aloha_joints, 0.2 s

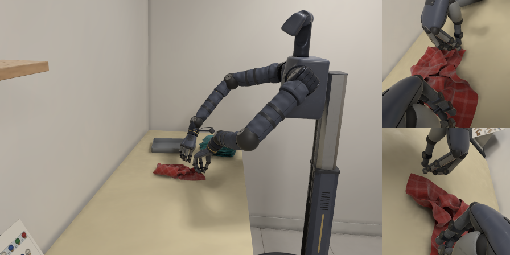R joints 78 26 -132 63 -7 25 70, 575 -141 53, 14 2 -99, 14 99 3, 0, tips 13 40 123, 23 51 126, 4 53 126, -13 54 122, -28 57 110. L joints 43 24 -84 92 16 -53 57, 485 1 52, 0 0 -100, -89 45 -1, 1, tips 13 -38 124, 22 -54 127, 4 -54 125, -13 -54 122, -28 -57 110. Torso joints 847. Base. Camera 357 1784 726, 10 -96 -24, -99 -11 3
[0.756, 0.420, -1.474, 1.604, 0.271, -0.932, 0.992, 0.01, 0.013, -0.038, 0.124, 0.022, -0.054, 0.127, 0.004, -0.054, 0.125, -0.013, -0.054, 0.122, -0.028, -0.057, 0.110, 1.355, 0.454, -2.312, 1.095, -0.121, 0.429, 1.222, 0.00, 0.013, 0.040, 0.123, 0.023, 0.051, 0.126, 0.004, 0.053, 0.126, -0.013, 0.054, 0.122, -0.028, 0.057, 0.110, 0.847, 0.000, 0.000, 0.000]

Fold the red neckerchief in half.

[0.730, 0.394, -1.444, 1.592, 0.223, -0.992, 1.060, 0.47, 0.013, -0.014, 0.124, 0.023, -0.079, 0.126, 0.004, -0.073, 0.125, -0.013, -0.077, 0.122, -0.027, -0.079, 0.109, 1.351, 0.437, -2.316, 1.061, -0.117, 0.469, 1.232, 0.42, 0.013, 0.017, 0.124, 0.024, 0.075, 0.127, 0.004, 0.073, 0.126, -0.013, 0.076, 0.122, -0.028, 0.074, 0.110, 0.847, 0.000, 0.000, 0.000]
